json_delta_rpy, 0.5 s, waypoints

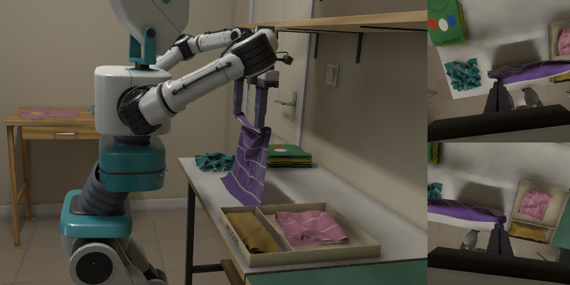R 417 -91 267, 0 0 -100, 6 -100 0, 1. L 419 152 266, 0 0 -100, -3 -100 0, 2. Base. Camera -40 -1312 513, 24 94 -23, 97 -24 5

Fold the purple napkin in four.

{"right": {"position": {"x": 42.5, "y": -0.5, "z": -41.7}, "rotation": {"roll": 0.0, "pitch": -1.6, "yaw": 0.0}, "grip": 0.00}, "left": {"position": {"x": 42.5, "y": -0.5, "z": -41.7}, "rotation": {"roll": -0.2, "pitch": -1.8, "yaw": 0.0}, "grip": 0.00}, "base": {"forward": 0.0, "left": -0.1, "turn_left": 0.0}}
